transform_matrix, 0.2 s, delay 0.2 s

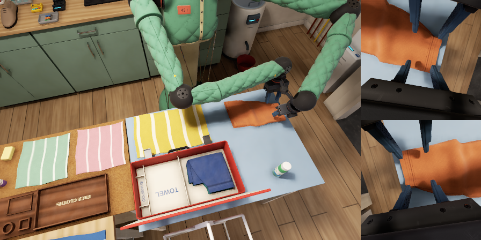R 599 349 888, 29 0 -96, 0 -100 0, 49. L 687 350 889, -29 0 -96, 0 100 0, 49. Base. Camera 1119 -260 1836, -48 9 -87, 23 97 -3
right matrix: 0.958 0.000 0.287 0.599 0.001 -1.000 -0.001 0.349 0.287 0.001 -0.958 0.888; gripper: 0.049
left matrix: -0.957 0.000 -0.290 0.687 0.001 1.000 -0.003 0.350 0.290 -0.003 -0.957 0.889; gripper: 0.049
base: 0.000 0.000 0.000

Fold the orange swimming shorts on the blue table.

right matrix: 0.951 0.000 0.310 0.606 0.001 -1.000 -0.002 0.369 0.310 0.002 -0.951 0.877; gripper: 0.046
left matrix: -0.951 0.001 -0.309 0.688 0.001 1.000 0.003 0.370 0.309 0.002 -0.951 0.878; gripper: 0.046
